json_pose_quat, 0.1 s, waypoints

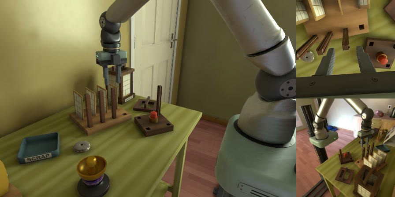R 593 38 197, 0 0 -100, -43 -90 0, 40. Base. Camera 122 605 442, 43 -81 -40, -87 -49 4
{"arm": {"position": [0.593, 0.038, 0.197], "rotation": [0.002, 0.975, -0.222, 0.001], "gripper": 0.040}, "base": [0.000, 0.000, 0.000]}

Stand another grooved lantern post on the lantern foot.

{"arm": {"position": [0.593, 0.037, 0.179]}, "base": [0.000, -0.001, 0.000]}
